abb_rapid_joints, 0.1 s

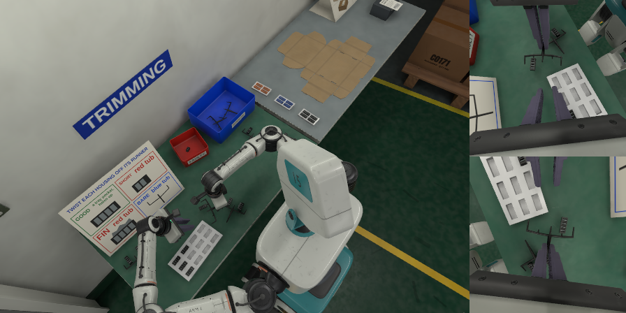R joints 79 4 -80 91 79 -99 18, 404 48 859, 0 0 -100, 91 -40 0, 6. L joints 102 56 -111 99 121 -67 111, 442 189 873, -11 -45 -89, -98 22 0, 23. Torso joints 303. Base. Camera 22 319 2141, 33 -34 -88, -77 -63 -4
T_ROB_R: MoveAbsJ [79.5,4.4,-80.2,90.8,79.3,-99.2,18.5], vmax, fine, tool0;
T_ROB_R: g_MoveTo 5.7;
T_ROB_L: MoveAbsJ [102.5,55.7,-111.1,99.5,121.4,-66.7,111.2], vmax, fine, tool0;
T_ROB_L: g_MoveTo 22.8;
Set_torso [302.7];
Set_base [0.0,0.0,0.0];

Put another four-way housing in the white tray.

T_ROB_R: MoveAbsJ [79.5,4.4,-80.1,90.8,79.4,-99.2,18.4], vmax, fine, tool0;
T_ROB_R: g_MoveTo 0.0;
T_ROB_L: MoveAbsJ [100.4,46.1,-107.7,92.0,124.4,-69.8,106.3], vmax, fine, tool0;
